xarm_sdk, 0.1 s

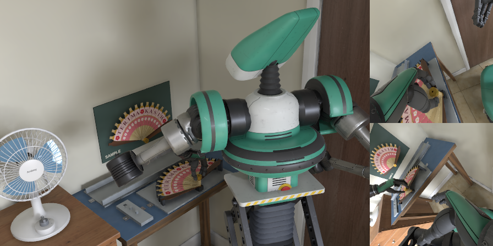R 181 -84 108, -17 96 -23, 85 2 -53, 96, tips 15 -12 123, 21 106 124, 4 106 125, -13 107 122, -28 104 102. L 343 174 75, -2 0 -100, -65 76 1, 30, tips 15 -24 124, 24 -70 125, 7 -70 126, -10 -40 66, -22 -40 59. Base. Camera -1118 473 1015, 89 -16 -42, -20 -98 -6
right.set_servo_cartesian([180.6, -84.3, 107.6, -113.8, -55.0, 29.8])
right.set_gripper_position(850)
right.move_thumb(14.9, -12.1, 123.1)
right.move_index(21.1, 105.7, 124.2)
right.move_middle(3.9, 106.4, 125.3)
right.move_ring(-12.5, 106.7, 121.6)
right.move_little(-28.2, 104.4, 102.2)
left.set_servo_cartesian([342.8, 173.8, 75.2, 179.4, -1.0, -139.5])
left.set_gripper_position(267)
left.move_thumb(15.2, -24.4, 124.3)
left.move_index(23.9, -69.6, 125.4)
left.move_middle(6.5, -69.5, 125.6)
left.move_ring(-9.9, -40.5, 65.9)
left.move_little(-21.6, -39.5, 58.7)
base.move(0.0, 0.0, 0.0)

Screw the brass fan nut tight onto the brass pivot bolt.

right.set_servo_cartesian([180.6, -84.5, 107.8, -113.9, -55.0, 29.8])
right.move_index(21.1, 105.6, 124.2)
right.move_ring(-12.6, 106.7, 121.6)
left.set_servo_cartesian([342.9, 174.9, 74.8, 179.4, -0.4, -112.6])
left.set_gripper_position(266)
left.move_thumb(15.3, -24.3, 124.3)
left.move_index(23.9, -68.8, 125.5)
left.move_middle(6.5, -69.6, 125.6)
left.move_ring(-9.9, -40.5, 65.7)
left.move_little(-20.7, -39.5, 59.4)
base.move(-0.1, 0.0, 0.0)
